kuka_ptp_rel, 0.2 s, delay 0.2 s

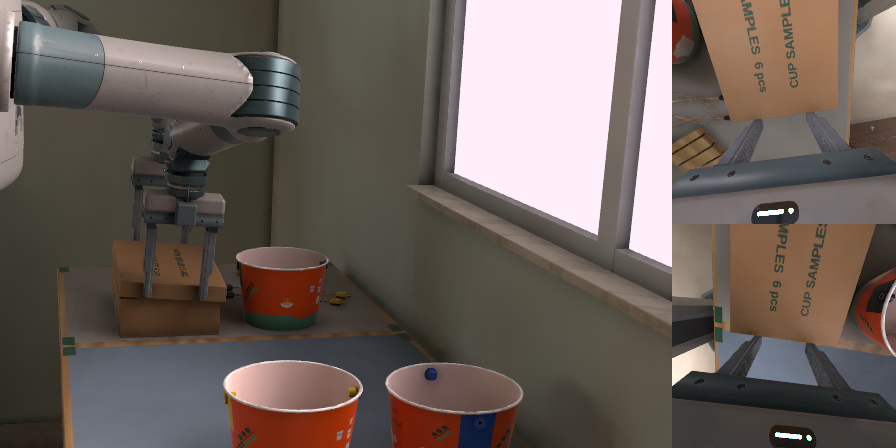R joints 86 -13 -109 102 -95 70 14, 348 199 88, -8 3 -100, 98 20 -7, 80. L joints 63 94 -91 137 72 -74 147, 292 477 100, -8 3 -100, -98 -20 7, 80. Torso joints 733. Base. Camera 496 -1454 557, 7 98 -21, 100 -6 5

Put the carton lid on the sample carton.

R: PTP_REL {A1 0.09, A2 -1.31, A3 -0.68, A4 -0.21, A5 -0.75, A6 0.63, A7 1.69}
R: GRIP(80.2)
L: PTP_REL {A1 -0.99, A2 0.74, A3 -1.11, A4 0.13, A5 -2.14, A6 2.54, A7 -0.26}
